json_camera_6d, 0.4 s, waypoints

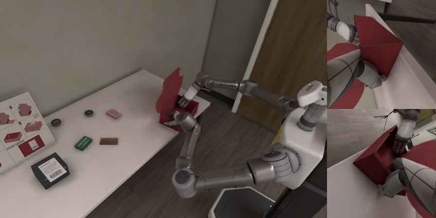R 143 -33 1573, -37 49 79, -54 58 -61, 10, tips 17 41 131, 24 67 134, 6 67 134, -12 67 130. L 15 83 1407, -78 28 55, -39 47 -79, 4, tips 17 -41 132, 24 -60 135, 6 -61 135, -12 -60 130. Base. Camera 1748, 9 -78 -62
{"right": {"position": [0.143, -0.033, 1.573], "rotation": [0.755, 0.653, -0.054, -0.541, 0.576, -0.612], "gripper": 0.010, "thumb": [0.017, 0.041, 0.131], "index": [0.024, 0.067, 0.134], "middle": [0.006, 0.067, 0.134], "ring": [-0.012, 0.067, 0.130]}, "left": {"position": [0.015, 0.083, 1.407], "rotation": [0.483, 0.838, 0.255, -0.389, 0.466, -0.795], "gripper": 0.004, "thumb": [0.017, -0.041, 0.132], "index": [0.024, -0.060, 0.135], "middle": [0.006, -0.061, 0.135], "ring": [-0.012, -0.060, 0.130]}, "base": [0.000, 0.000, 0.000]}

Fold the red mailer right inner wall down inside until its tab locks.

{"right": {"position": [0.142, -0.031, 1.574], "rotation": [0.756, 0.652, -0.055, -0.541, 0.576, -0.613], "gripper": 0.000, "thumb": [0.017, 0.066, 0.121], "index": [0.023, 0.053, 0.129], "middle": [0.006, 0.059, 0.132], "ring": [-0.012, 0.064, 0.129]}, "left": {"position": [0.011, 0.097, 1.417], "rotation": [0.428, 0.853, 0.299, -0.376, 0.469, -0.799], "gripper": 0.000, "thumb": [0.021, -0.076, 0.112], "index": [0.021, -0.038, 0.124], "middle": [0.006, -0.048, 0.129], "ring": [-0.012, -0.057, 0.129]}, "base": [0.000, 0.000, 0.001]}
